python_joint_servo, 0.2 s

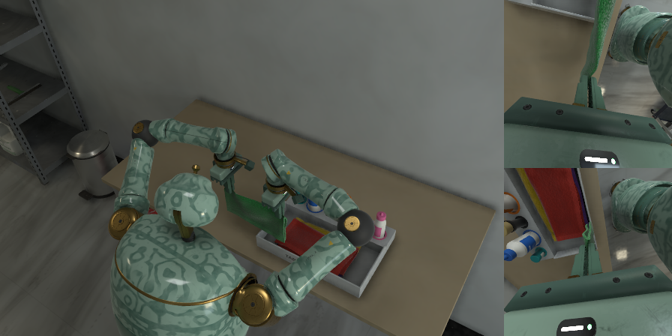R joints 136 30 -93 112 -97 111 -44, 429 -91 225, 0 0 -100, -100 1 0, 4. L joints 131 33 -87 113 157 -120 32, 431 108 225, 0 1 -100, -100 2 0, 4. Torso joints 190. Base. Camera -361 -673 1379, 55 47 -70, 59 -81 -8
right.servo_j([2.381, 0.524, -1.622, 1.957, -1.695, 1.945, -0.769])
right.gripper.move(0.004)
left.servo_j([2.286, 0.570, -1.518, 1.971, 2.742, -2.091, 0.563])
left.gripper.move(0.004)
torso.move(0.190)
base.move(0.000, 0.000, 0.000)

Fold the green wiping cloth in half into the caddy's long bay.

right.servo_j([2.381, 0.525, -1.622, 1.958, -1.695, 1.946, -0.771])
right.gripper.move(0.000)
left.servo_j([2.287, 0.569, -1.519, 1.970, 2.742, -2.090, 0.565])
left.gripper.move(0.000)
base.move(-0.013, -0.045, 0.000)
